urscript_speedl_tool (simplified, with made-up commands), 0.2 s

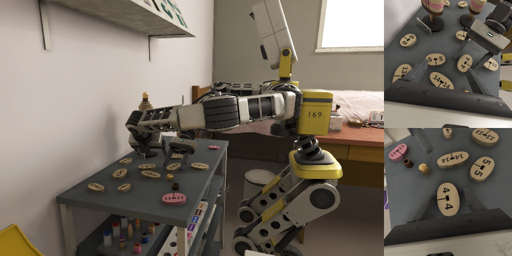R -75 374 925, -37 71 -60, -85 0 53, 74. L -153 298 868, 8 71 70, 99 0 -11, 93. Base. Camera 391, 0 23 97, 100 0 0

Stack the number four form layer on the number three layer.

right: speedl(in_tool([0.001, -0.001, 0.001, 0.00, 0.00, 0.00]), a=5)
right: rq_move(142)
left: speedl(in_tool([0.000, 0.000, 0.000, 0.00, 0.00, 0.00]), a=5)
left: rq_move(40)
set_base([0.000, 0.000, 0.00])
